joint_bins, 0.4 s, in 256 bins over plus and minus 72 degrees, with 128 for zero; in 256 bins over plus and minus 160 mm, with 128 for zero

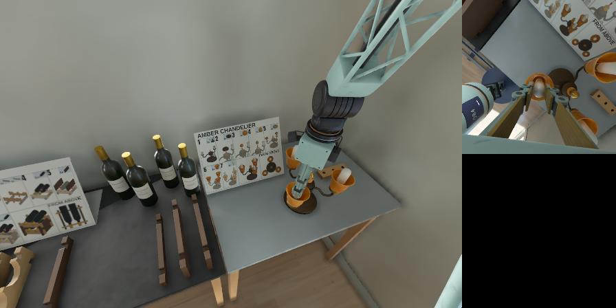R joints -13 20 135 0 25 -58, 524 113 224, 0 0 -100, 95 -32 0, 30. Torso joints 146. Base. Camera 59 233 780, 69 20 -69, 28 -96 0

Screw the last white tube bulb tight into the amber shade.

128 128 128 128 128 190 38 128 128 128 128
